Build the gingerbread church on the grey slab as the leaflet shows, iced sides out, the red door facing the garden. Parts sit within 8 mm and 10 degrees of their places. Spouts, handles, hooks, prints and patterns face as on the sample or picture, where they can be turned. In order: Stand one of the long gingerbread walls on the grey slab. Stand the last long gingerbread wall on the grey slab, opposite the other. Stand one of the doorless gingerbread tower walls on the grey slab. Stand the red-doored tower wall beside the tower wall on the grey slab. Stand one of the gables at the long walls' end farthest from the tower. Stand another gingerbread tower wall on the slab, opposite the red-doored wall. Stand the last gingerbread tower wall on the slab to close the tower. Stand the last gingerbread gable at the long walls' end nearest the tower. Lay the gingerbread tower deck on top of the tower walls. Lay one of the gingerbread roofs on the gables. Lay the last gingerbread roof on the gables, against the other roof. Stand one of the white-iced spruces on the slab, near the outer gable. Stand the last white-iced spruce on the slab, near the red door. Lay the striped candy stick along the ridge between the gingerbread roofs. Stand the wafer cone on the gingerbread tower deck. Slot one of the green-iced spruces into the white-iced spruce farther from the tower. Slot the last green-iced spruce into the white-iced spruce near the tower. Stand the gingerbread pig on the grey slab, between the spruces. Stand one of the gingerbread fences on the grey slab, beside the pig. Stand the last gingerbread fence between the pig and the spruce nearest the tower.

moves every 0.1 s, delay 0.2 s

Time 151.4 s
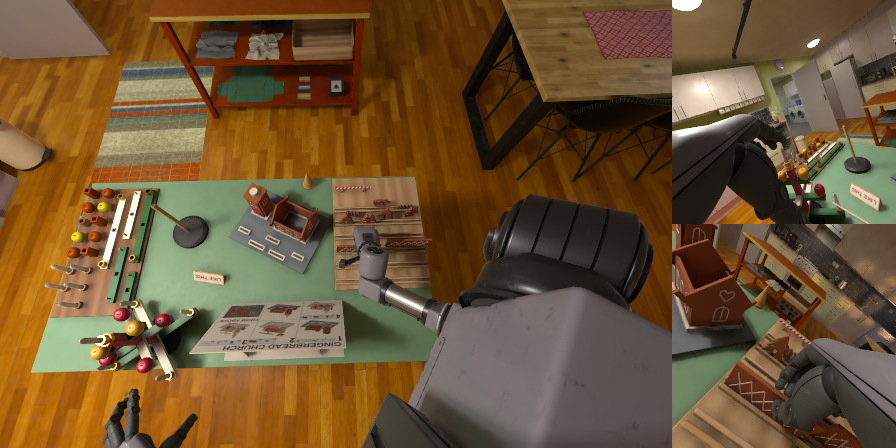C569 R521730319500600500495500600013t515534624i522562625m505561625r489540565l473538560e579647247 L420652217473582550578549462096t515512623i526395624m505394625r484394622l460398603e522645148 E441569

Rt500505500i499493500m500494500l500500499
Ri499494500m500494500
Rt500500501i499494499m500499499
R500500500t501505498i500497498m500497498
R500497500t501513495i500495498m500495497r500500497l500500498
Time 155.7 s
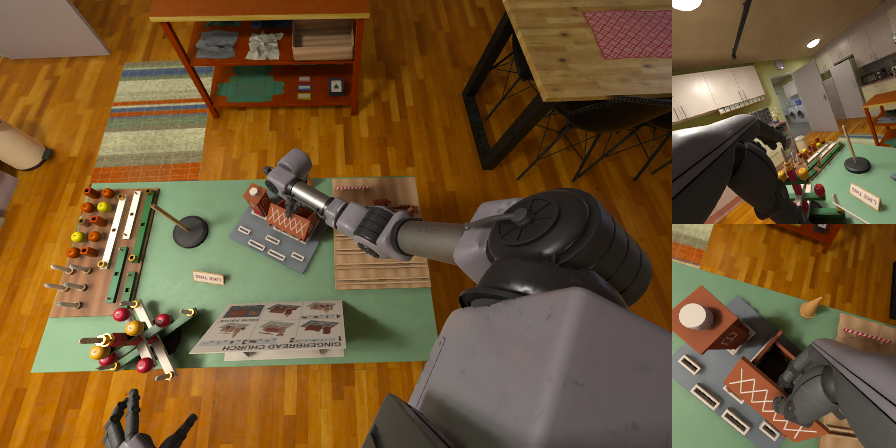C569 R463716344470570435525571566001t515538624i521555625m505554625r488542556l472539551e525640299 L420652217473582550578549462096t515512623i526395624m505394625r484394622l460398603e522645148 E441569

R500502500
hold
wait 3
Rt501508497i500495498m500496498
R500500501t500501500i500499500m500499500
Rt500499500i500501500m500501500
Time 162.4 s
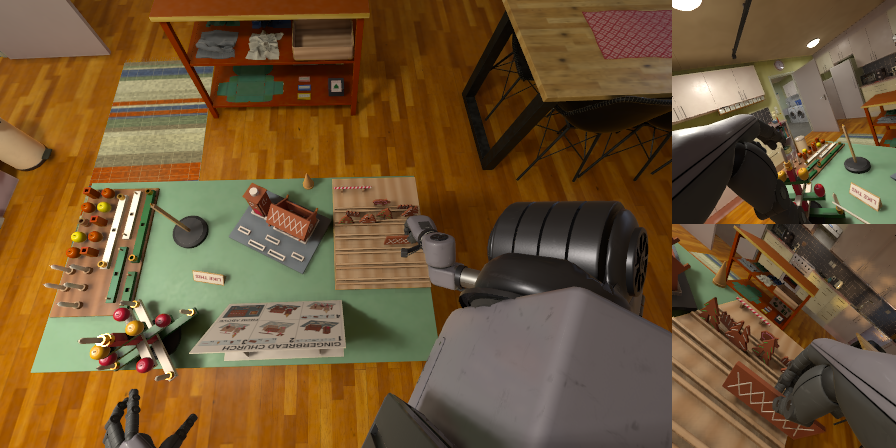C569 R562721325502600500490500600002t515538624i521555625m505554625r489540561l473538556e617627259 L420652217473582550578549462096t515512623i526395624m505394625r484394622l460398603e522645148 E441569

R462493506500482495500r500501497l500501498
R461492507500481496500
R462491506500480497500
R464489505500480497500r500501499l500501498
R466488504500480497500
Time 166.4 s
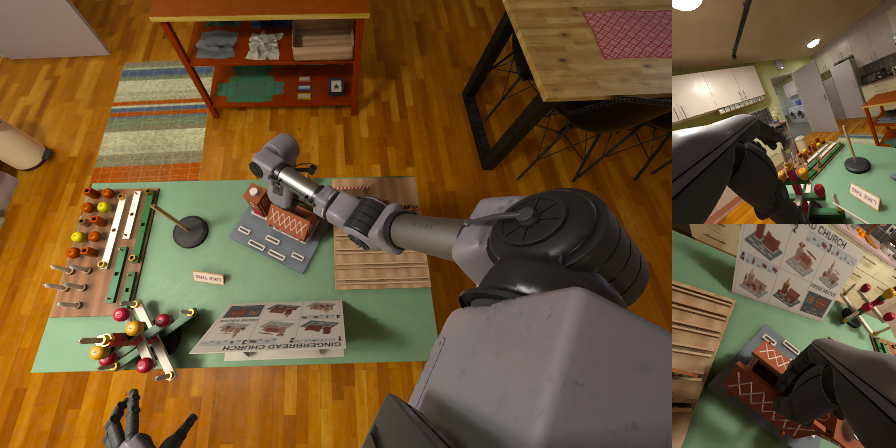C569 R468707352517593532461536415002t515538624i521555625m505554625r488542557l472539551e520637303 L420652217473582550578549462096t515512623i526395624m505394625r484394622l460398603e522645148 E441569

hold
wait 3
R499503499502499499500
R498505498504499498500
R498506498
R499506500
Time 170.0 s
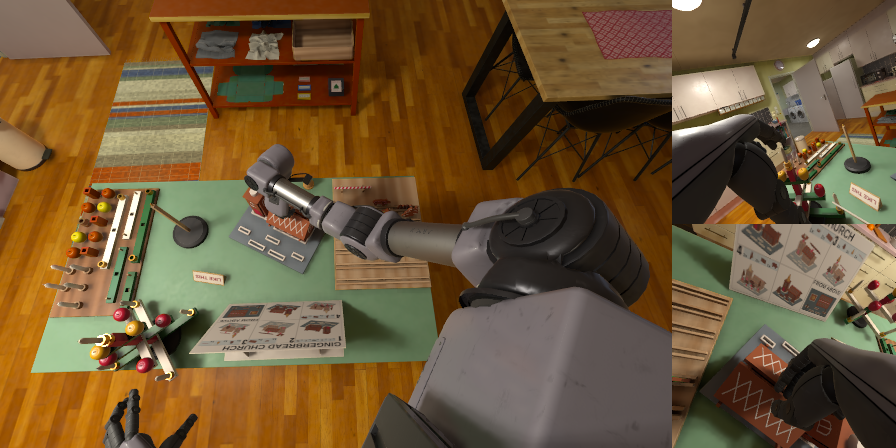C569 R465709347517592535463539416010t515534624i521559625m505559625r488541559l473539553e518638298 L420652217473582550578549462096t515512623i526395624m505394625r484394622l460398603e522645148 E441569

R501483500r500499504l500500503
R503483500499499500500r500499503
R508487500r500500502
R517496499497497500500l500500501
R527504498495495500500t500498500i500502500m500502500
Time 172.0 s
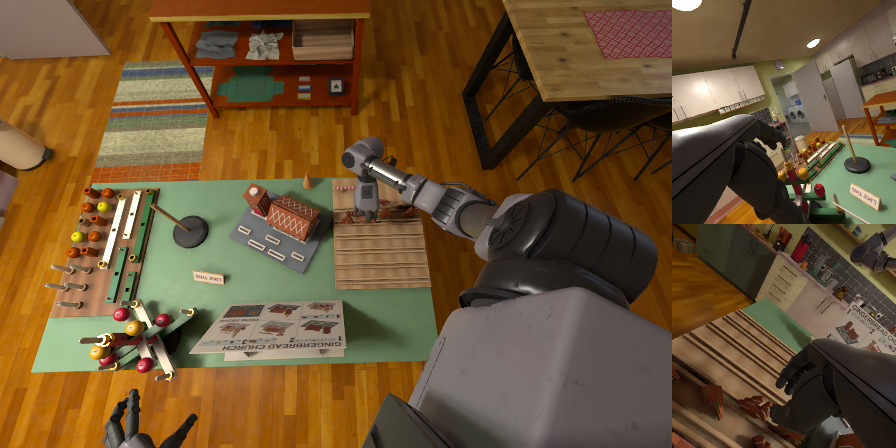C569 R531718347500600501504501400021t515529624i522565625m505565625r489540566l473537560e569640311 L420652217473582550578549462096t515512623i526395624m505394625r484394622l460398603e522645148 E441569

hold
hold
hold
hold
R500506500
R500512500t500501500i500498500m500499500
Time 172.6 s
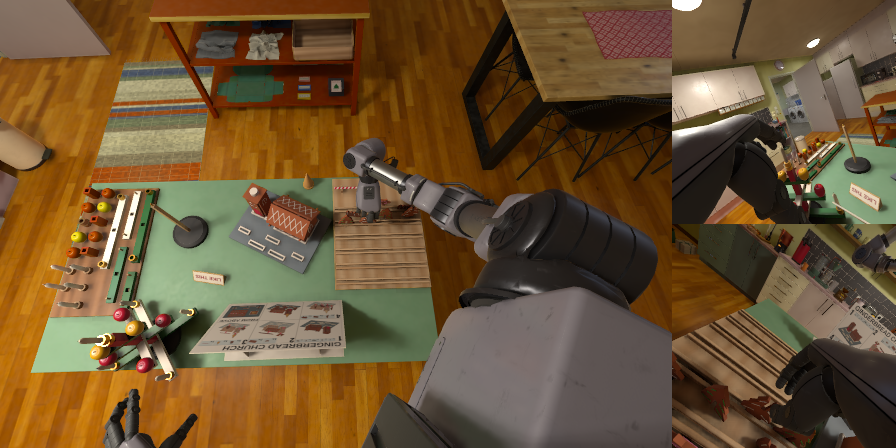C569 R532720347500600500505500400021t515529624i522565625m505565625r489540566l473537560e568640311 L420652217473582550578549462096t515512623i526395624m505394625r484394622l460398603e522645148 E441569

R499517500500499500500t500502500
R499518500t501507499i500497499m500497499r500500498l500500498
R499516500t500502500i500497500m500498500r500499500l500501500
R500511500t500503500i500496500m500496500r500500501l500500501
Rt500502501m500496501r500500501l500500501
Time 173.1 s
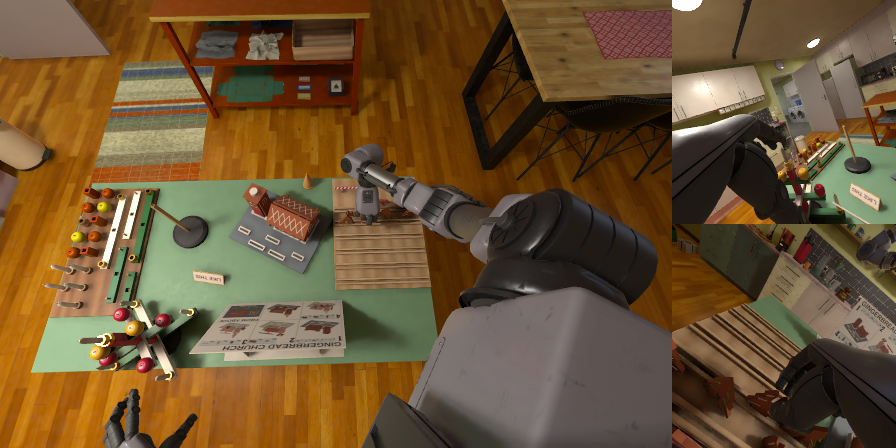C569 R532727347500600500505500400015t515533624i522562625m505563625r489540565l473537559e562641311 L420652217473582550578549462096t515512623i526395624m505394625r484394622l460398603e522645148 E441569

Ri500495500m500496500
R501500500t500504500i500495500m500495500
Rt500505500i500495500m500495500
Rt500505500i500495500m500495500
Rt500500499i500499500m500495500
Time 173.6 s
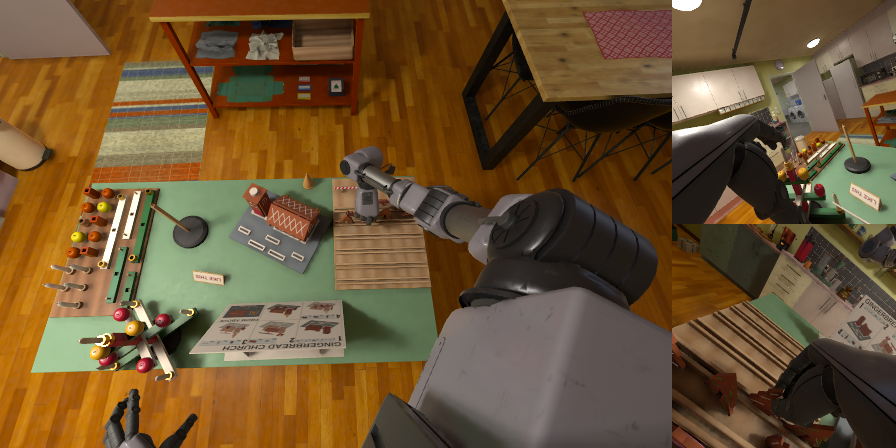C569 R532729347500600500505500400005t515536624i521556625m505557625r489540566l473538560e559641311 L420652217473582550578549462096t515512623i526395624m505394625r484394622l460398603e522645148 E441569

R500497500t500504498i500497499m500498499
R500492500t501510497i500496498m500498498r500500498l500500498
R500486500t502515495i500494497m500497497r500500497
R499481500r500500497l500500497
R496477494499503501500t501512496i499493497m500494497r500500497
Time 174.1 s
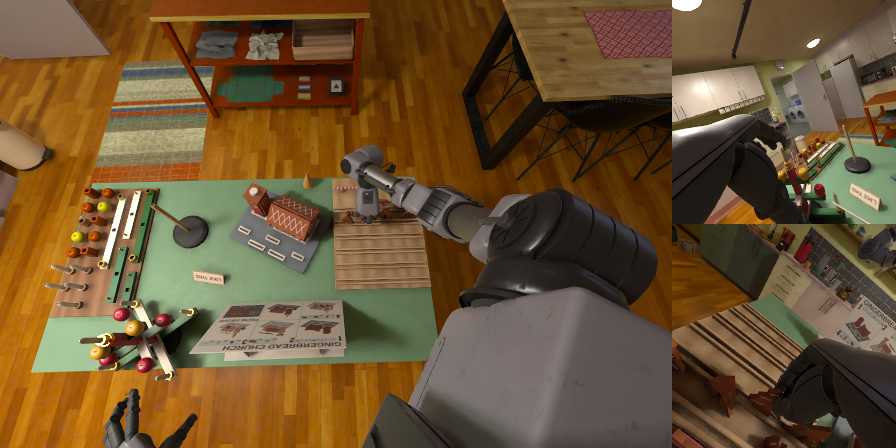C569 R532727347500600500505500400002t515538624i521554625m505554625r489540565l473538559e561641311 L420652217473582550578549462096t515512623i526395624m505394625r484394622l460398603e522645148 E441569

R491475488499506501500r500500497l500500498
R484473478499508501500r500500497l500500498
R476474471498510501500
R465477468498511500500m500495498r500501497l500500498
R458483470498511499500
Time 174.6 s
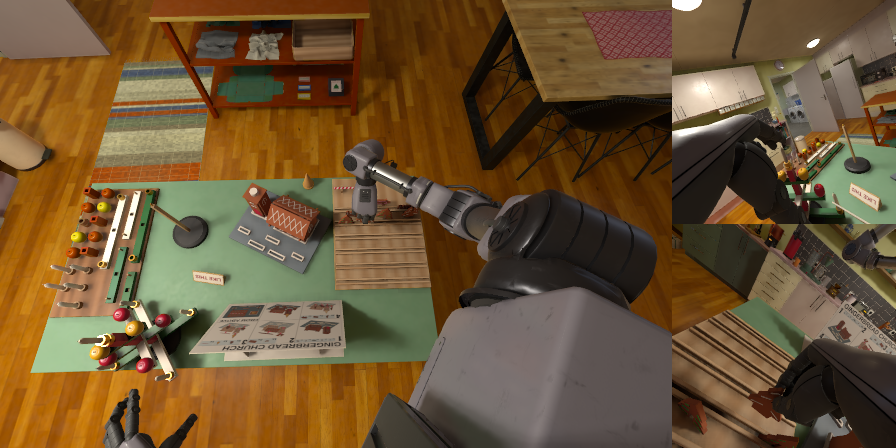C569 R527714340499600500497500400001t515539624i521555625m505554625r489540560l473538555e573640309 L420652217473582550578549462096t515512623i526395624m505394625r484394622l460398603e522645148 E441569

R452488471498511500500r500501497l500501498
R450493470497511500500
R451499472497510501500
R449503473497510502500r500501499l500501498
R451510475498509501500
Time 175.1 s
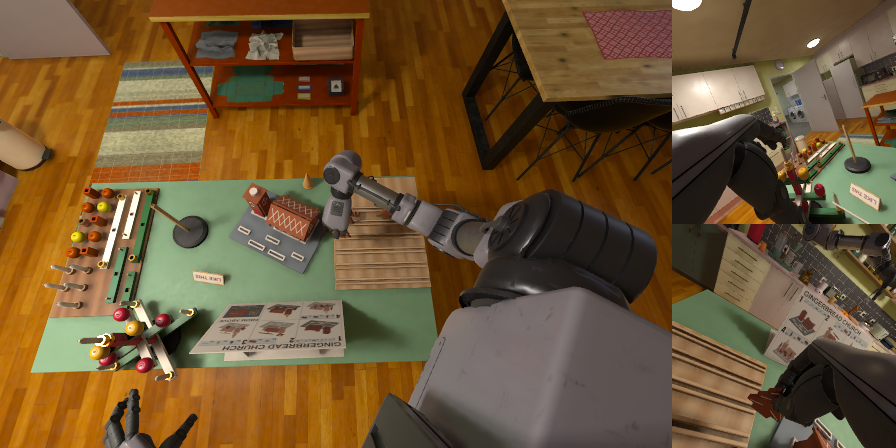C569 R503707324500600496477496403001t515539624i521555625m505554625r488541557l473539553e567645300 L420652217473582550578549462096t515512623i526395624m505394625r484394622l460398603e522645148 E441569

R451515477499509500500
R451521484500508501500
R455525493500506501500
R463525499500504500500
R473522501500503500500
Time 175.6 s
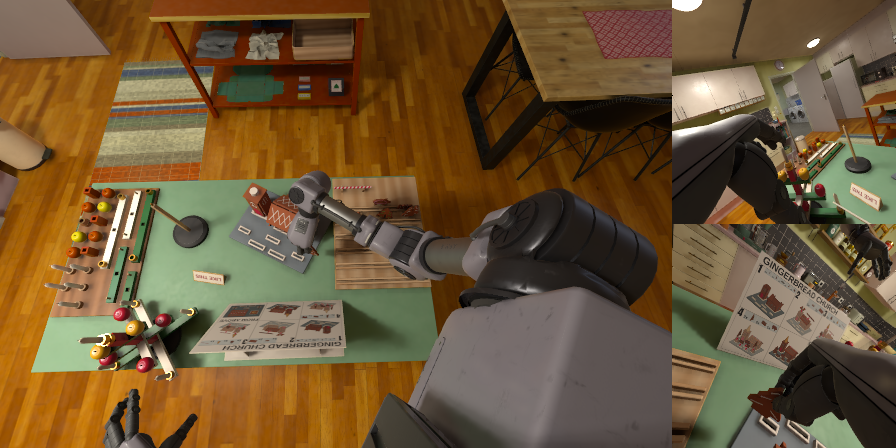C569 R477715314497600494462493408001t515539624i521555625m505554625r488542556l472539551e545649289 L420652217472582549578549462096t515512623i526395624m505394625r484394622l460398603e522645148 E441569

R486517501
R495511501
R499505501
hold
R500500500
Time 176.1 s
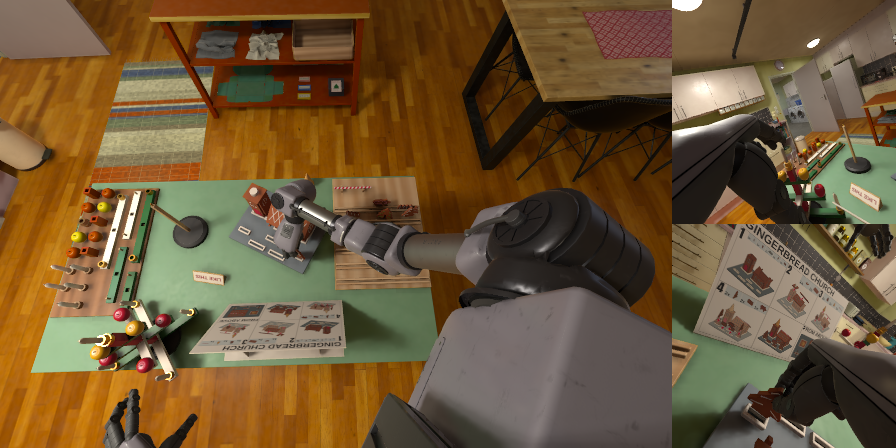C569 R468724314497600493459493409001t515539624i521555625m505554625r488542556l472539551e529645292 L420652217473582550578549462096t515512623i526395624m505394625r484394622l460398603e522645148 E441569

hold
hold
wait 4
R499501500502499500500
R498502500504499500500
R498504500
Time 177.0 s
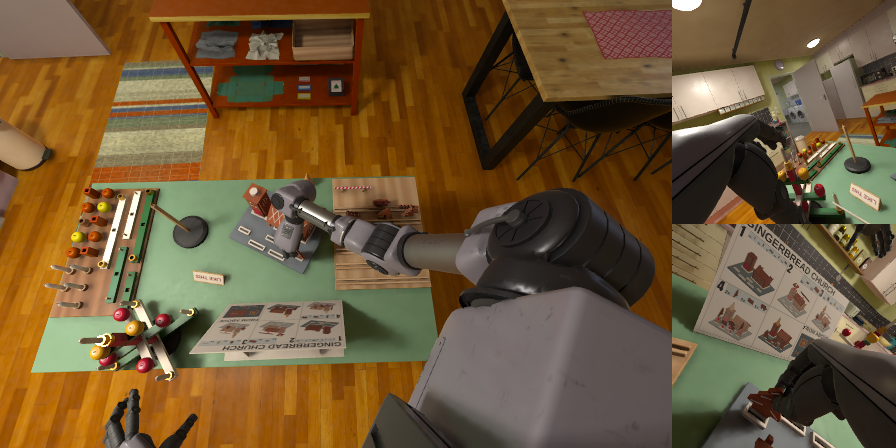C569 R468724314497600494459493409001t515539624i521555625m505554625r488542556l472539551e529645292 L420652217473582550578549462096t515512623i526395624m505394625r484394622l460398603e522645148 E441569

R499505500
R500505500
R500505500
R500506500
R500506500
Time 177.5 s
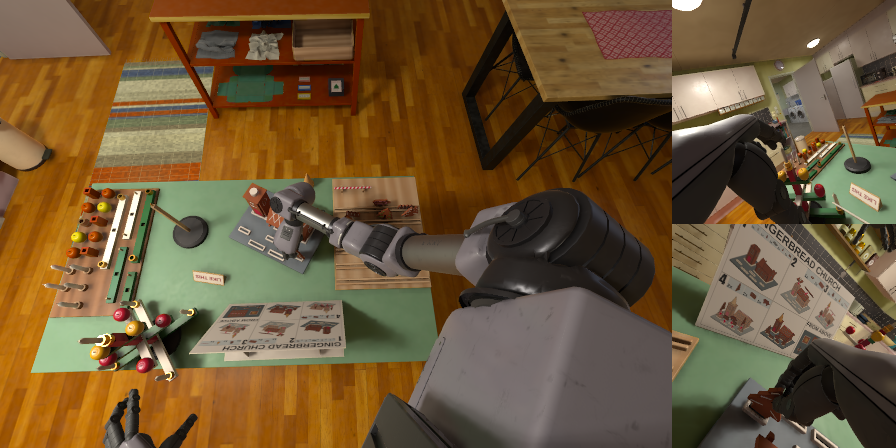C569 R467727314497600497460496409001t515539624i521555625m505554625r488542556l472539551e528645291 L420652217473582550578549462096t515512623i526395624m505394625r484394622l460398603e522645148 E441569

R500505500
R500504500
hold
R500501500
hold
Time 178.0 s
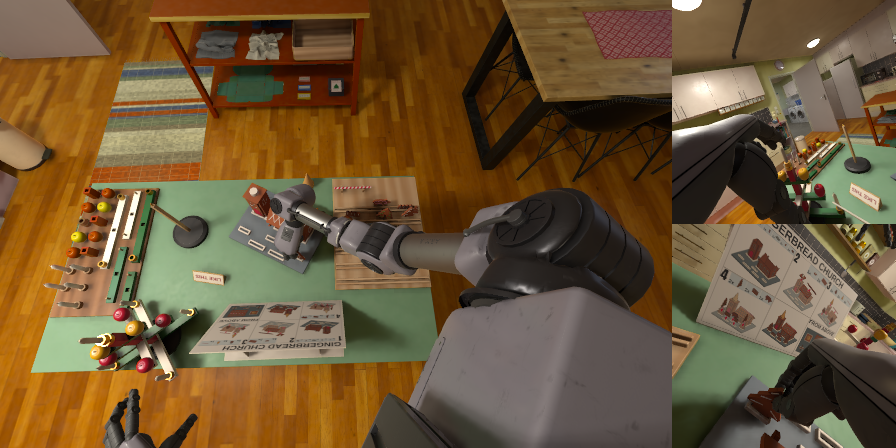C569 R467729314497600497460496409001t515539624i521555625m505554625r488542556l472539551e526644292 L420652217473582550578549462096t515512623i526395624m505394625r484394622l460398603e522645148 E441569

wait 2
Rt501506499i500496499m500497499
Rt500501500i500499500m500499500
Rt500499500i500501500m500501500
hold
Rt500499499i500501499m500501499
Ri500501500m500502500
Rt500496500i500504500m500504500
Rt500496500
Rt500497500m500503500r500499504l500499503
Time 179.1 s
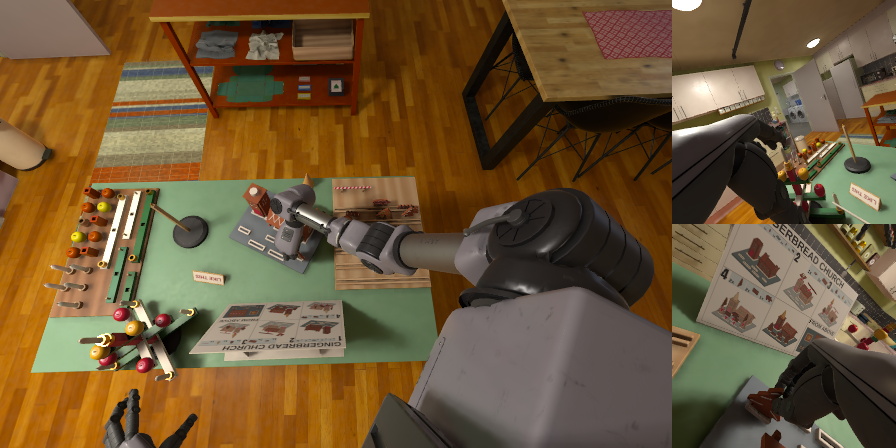C569 R467729314497600497460496409005t515537624i521557625m505556625r488542556l472539551e526644292 L420652217473582550578549462096t515512623i526395624m505394625r484394622l460398603e522645148 E441569

Rt500499500r500499505l500499504
Ri500501500r500499505l500499505
Rr500499506l500499505
Rr500499505l500499504
Rl500500503
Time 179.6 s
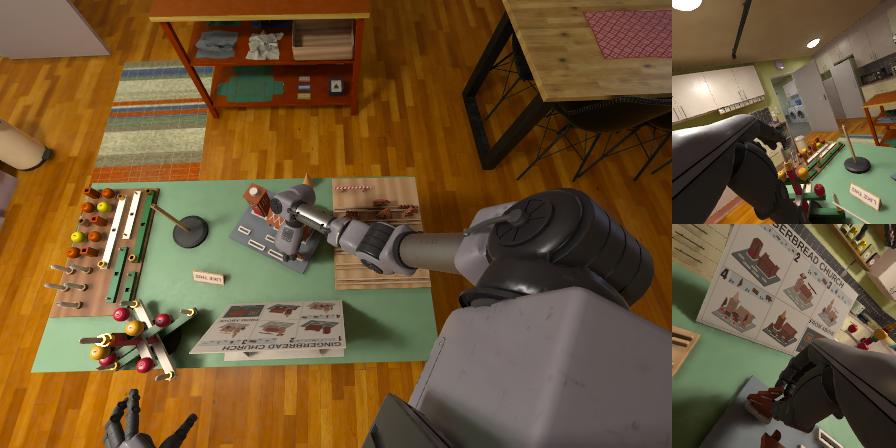C569 R467729314497600497460496409013t515533624i522560625m505560625r488541560l473538555e526644292 L420652217473582550578549462096t515512623i526395624m505394625r484394622l460398603e522645148 E441569

R500498500
R500495500r500500501l500500501
R500489500
R500484500
R502481500
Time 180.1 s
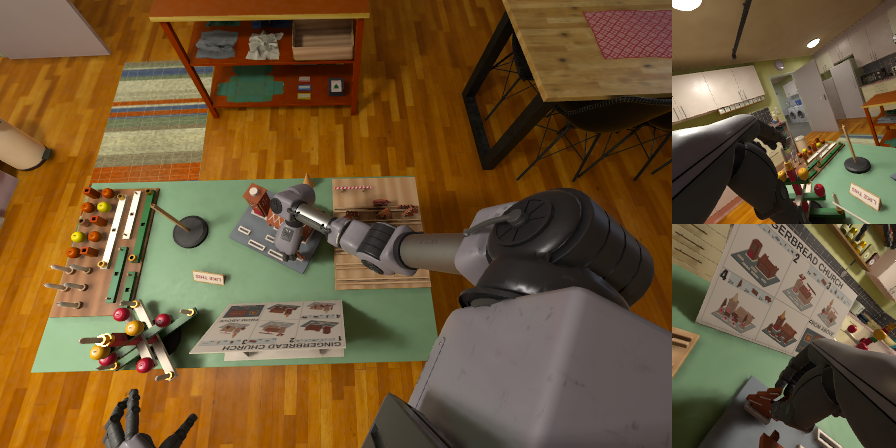C569 R467728314497600497459496409013t515533624i522561625m505561625r489540566l473538559e527644291 L420652217473582550578549462096t515512623i526395624m505394625r484394622l460398603e522645148 E441569

R506480501500499499500
R515484504501498499500
R527489508501497500500
R539493511500495500500t500496500i500504500m500504500
R548495514500493500500
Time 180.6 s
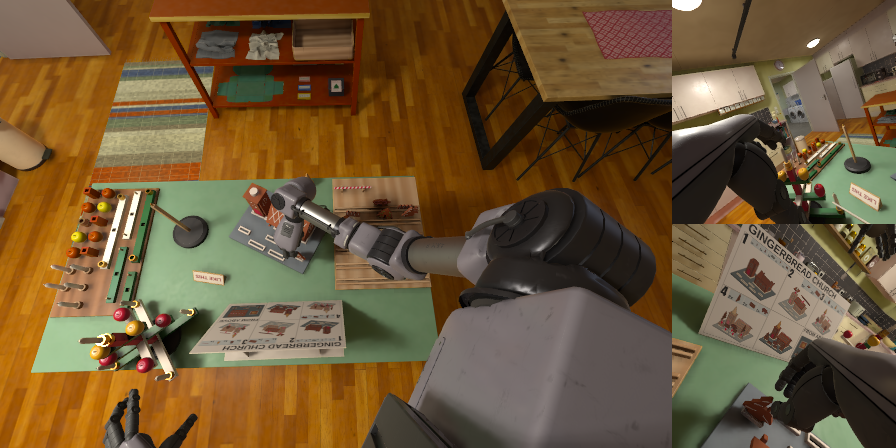C569 R470719315498600498461497408013t515533624i522561625m505561625r489540566l473538560e534647289 L420652217473582550578549462096t515512623i526395624m505394625r484394622l460398603e522645148 E441569

R552496517500492500500
R553497518500492499500
R555496520500492499500
R554497520500491499500
R554498520500491500500
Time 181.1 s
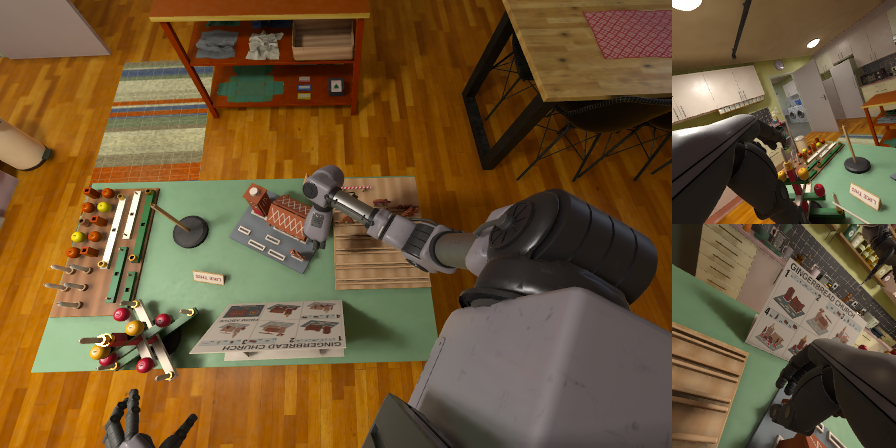C569 R494716322498600499472498404021t515529624i522565625m505564625r489540566l473538560e554648294 L420652217473582550578549462096t515512623i526395624m505394625r484394622l460398603e522645148 E441569

R553499520500491500500
R554500521500491499500
R553500521500491499500
R552500521501491500500
R553501522501490500500
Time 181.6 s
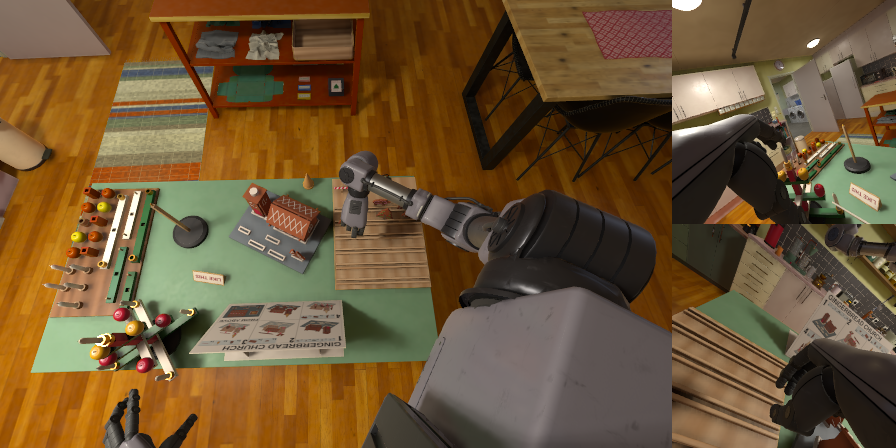C569 R522715332499600499488499401021t515529624i522565625m505564625r489540566l473538560e576642304 L420652217473582550578549462096t515512623i526395624m505394625r484394622l460398603e522645148 E441569

R553502522500491499500
R551503522500491499500
R551504523501491499500
R550504524501490499500
R543505522500491499500
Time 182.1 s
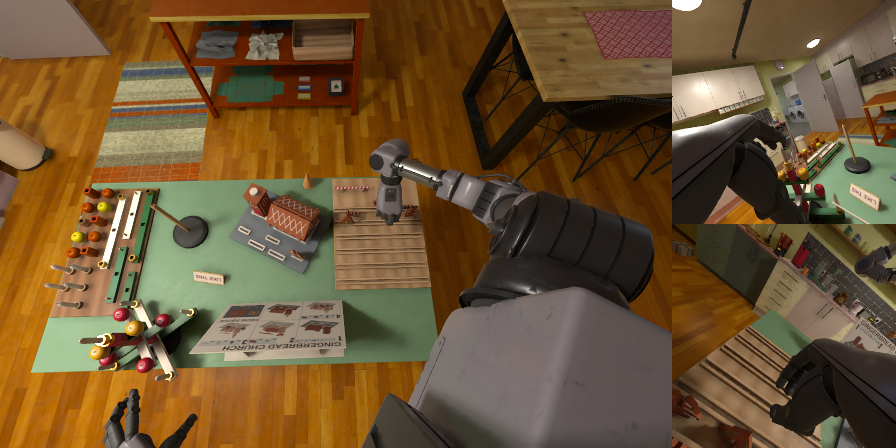C569 R550716344499600499505499400021t515529624i522565625m505564625r489540566l473538560e589632312 L420652217473582550578549462096t515512623i526395624m505394625r484394622l460398603e522645148 E441569

R536506518500493500500
R523507511500496500500
R513507506
R504506502500499499500
R501503501501499499500
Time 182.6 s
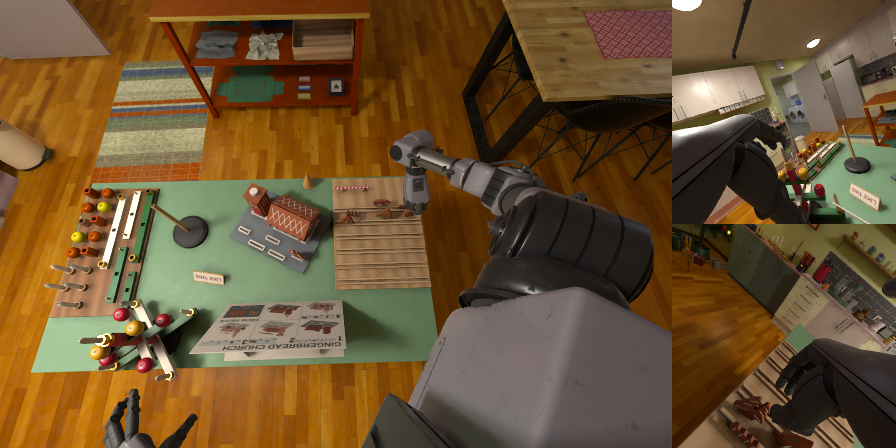C569 R571719354500600500518500402021t515529624i522565625m505564625r489540566l473538560e592628317 L420652217473582550578549462096t515512623i526395624m505394625r484394622l460398603e522645148 E441569

R500501500
hold
hold
hold
R500505500
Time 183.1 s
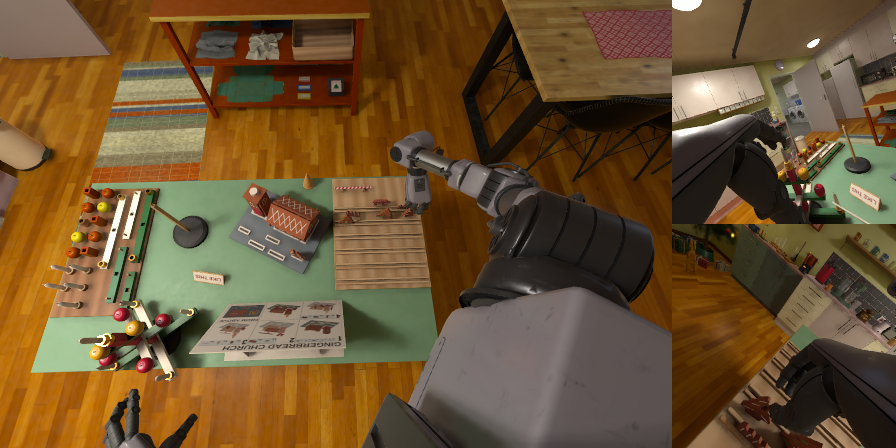C569 R572720354500600500519500402021t515529624i522565625m505564625r489540566l473538560e590629316 L420652217473582550578549462096t515512623i526395624m505394625r484394622l460398603e522645148 E441569

R500511501t500501500i500499500m500498500
R500517500t500502500
R500519500t501506499i500497499m500497499r500500498l500500498
R500516500t500502500i500498500m500498500r500500501l500501500
R499511500t500503500i500496500m500495500r500500501l500500501
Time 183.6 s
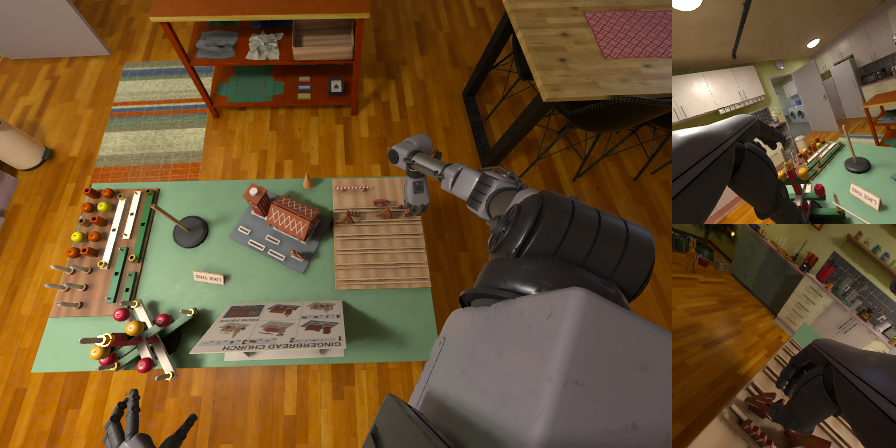C569 R572725354500600500519500402018t515530624i522564625m505563625r489540566l473538560e586632316 L420652217473582550578549462096t515512623i526395624m505394625r484394622l460398603e522645148 E441569

R500506500r500500501l500500501
Rt500503501i500496500m500495500
Ri500496500m500495500
Rt500504500i500496500m500495500
Rt500505500i500495500m500495500
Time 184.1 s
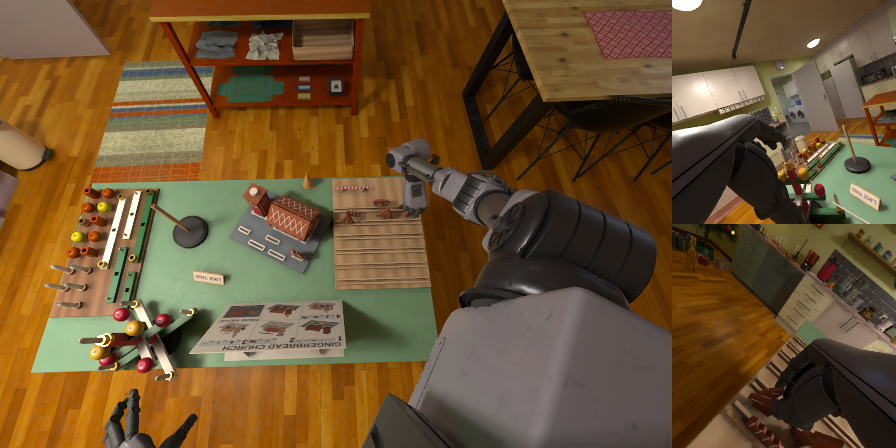C569 R572730354500600500519500402009t515535624i522559625m505557625r489540566l473538560e579634315 L420652217473582550578549462096t515512623i526395624m505394625r484394622l460398603e522645148 E441569

R500499500t500506500i500495500m500496500
R500497500t500502500i500499500m500499500
R500493500t501506498i500498499m500497498r500500499l500500499
R500488501t501511496i500496498m500495497r500500497l500500497
R500484501t501514495i500494498m500493496
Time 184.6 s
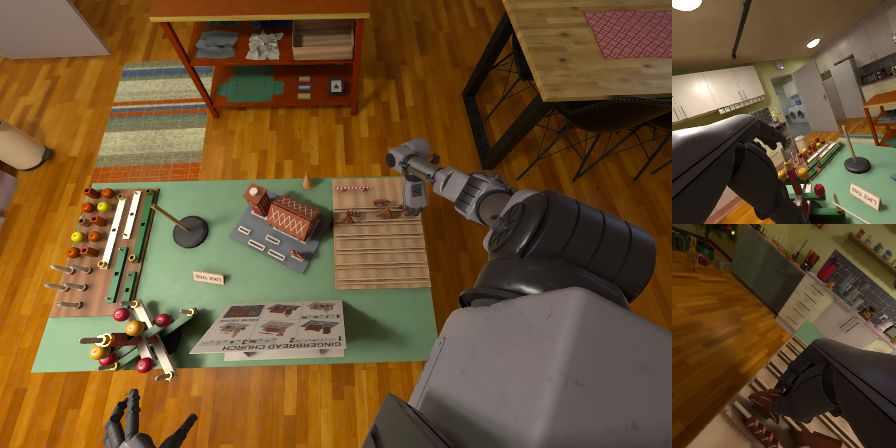C569 R572729354500600500519500402003t515536626i521555626m505553626r489540566l473538560e580634315 L420652217473582550578549462096t515512623i526395624m505394625r484394622l460398603e522645148 E441569

R497480498500501501500t501512495r500500497
R493479493500503501500t501513495i499493497m500492496r500500497l500500498
R486476487500506500500r500500497l500500498
R478474482501509500500m500493497r500500497l500500498
R469474481501511501500i500494498r500501497l500500498
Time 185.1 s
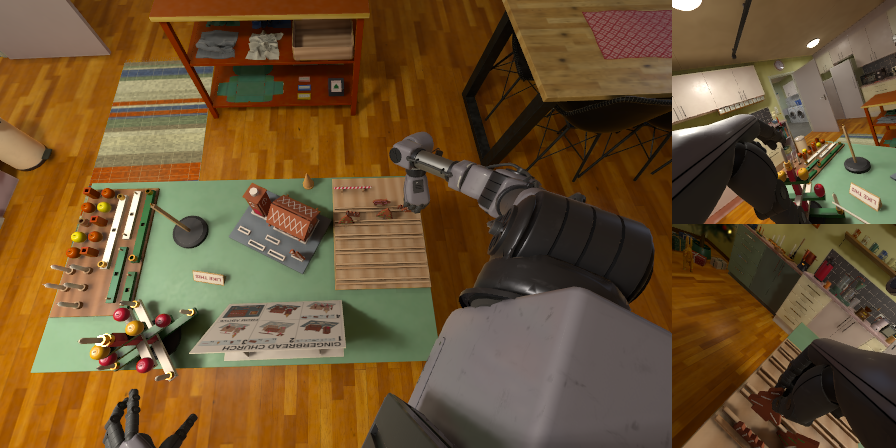C569 R570719352500600501517501401001t515538624i521555625m505552625r489540562l473538556e591629316 L420652217473582550578549462096t515512623i526395624m505394625r484394622l460398603e522645148 E441569

R462477482500512501500
R455481487500511500500r500501497l500501498
R452486491500510500500
R456492496500508500500
R464496499499505500500t501513496r500501499l500501499
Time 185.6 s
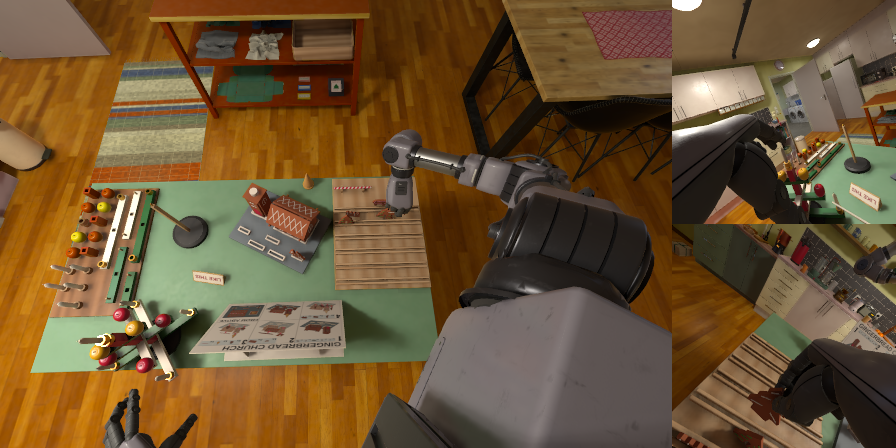C569 R551707344501600503498503400001t515538624i521555625m505552626r488541557l473538553e599623317 L420652217473582550578549462096t515512623i526395624m505394625r484394622l460398603e522645148 E441569

R475498500500503500500
R485499500500502500500
R494500500r500501500l500501499
hold
hold
